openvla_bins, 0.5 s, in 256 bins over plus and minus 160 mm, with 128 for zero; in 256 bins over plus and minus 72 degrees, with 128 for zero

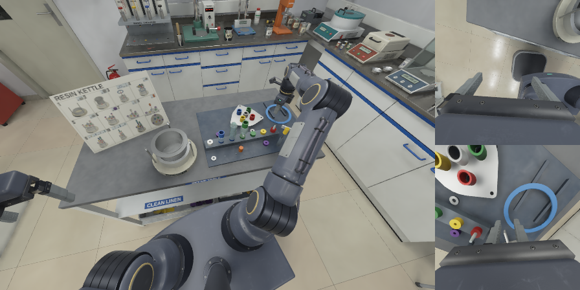R 340 -198 822, 0 54 84, 64 -65 42, 28. L -427 149 350, 0 57 82, 93 -31 21, 110. Base. Head -22 55. Camera 659, 0 -57 -82

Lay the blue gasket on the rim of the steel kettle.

145 135 122 131 108 98 65 128 128 128 128 128 128 255 128 128 128 128 128
